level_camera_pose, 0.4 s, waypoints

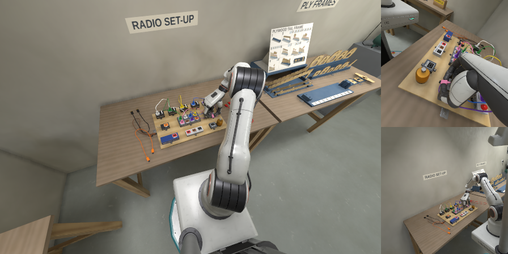R 159 704 597, 8 98 -20, -94 1 -34, 1, tips 26 51 154, 26 84 157, 9 62 98, -14 58 89, -30 56 79. Base. Camera 714, 0 81 58, 100 0 0
R540676399508598480406501466001t500500500i500500500m500500500r500500500l500500500 B500500500

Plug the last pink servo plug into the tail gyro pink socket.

R539677400508598480406501466003t499499500i499501500m499499507r500500504l500500503
